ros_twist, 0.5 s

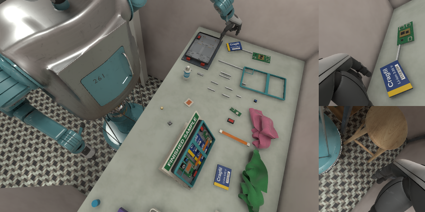R 92 -304 713, -58 -24 -78, 79 5 -61, 96, tips 15 -12 123, 21 106 124, 4 106 125. L 354 690 913, 1 0 -100, -56 -83 -1, 61, tips 15 5 124, 15 -99 125, 6 -43 74. Base. Camera 511 -164 1544, -28 34 -90, 79 61 -2

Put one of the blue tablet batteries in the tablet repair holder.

right_twist: {linear: {x: 0.000, y: 0.000, z: 0.000}, angular: {x: 0.00, y: 0.00, z: 0.00}}
right_gripper: {position: 0.096}
right_thumb: {thumb_x: 0.000, thumb_y: 0.000, thumb_z: 0.000}
right_index: {index_x: 0.000, index_y: 0.000, index_z: 0.000}
right_middle: {middle_x: 0.000, middle_y: 0.000, middle_z: 0.000}
left_twist: {linear: {x: 0.082, y: 0.037, z: -0.004}, angular: {x: 0.00, y: 0.02, z: -0.38}}
left_gripper: {position: 0.061}
left_thumb: {thumb_x: 0.000, thumb_y: 0.000, thumb_z: 0.000}
left_index: {index_x: 0.000, index_y: 0.000, index_z: 0.000}
left_middle: {middle_x: 0.000, middle_y: 0.000, middle_z: 0.000}
cmd_vel: {linear: {x: 0.000, y: 0.000}, angular: {z: 0.000}}
